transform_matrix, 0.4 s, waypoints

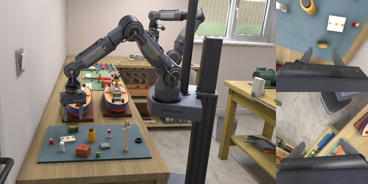R 228 -420 325, 0 1 -100, 43 90 1, 110. L 466 475 83, -1 0 -100, 81 58 -1, 59. Base. Camera 4 1571 563, 15 -95 -28, -98 -17 6
right matrix: -0.904 0.428 0.002 0.228 0.428 0.904 0.006 -0.420 0.001 0.006 -1.000 0.325; gripper: 0.110
left matrix: -0.582 0.813 -0.008 0.466 0.813 0.582 -0.002 0.475 0.003 -0.007 -1.000 0.083; gripper: 0.059
base: 0.000 0.000 0.000

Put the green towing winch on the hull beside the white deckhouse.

right matrix: -0.904 0.428 0.002 0.228 0.428 0.904 0.006 -0.420 0.000 0.006 -1.000 0.325
left matrix: -0.584 0.812 0.002 0.466 0.812 0.584 0.001 0.477 -0.001 0.002 -1.000 0.026
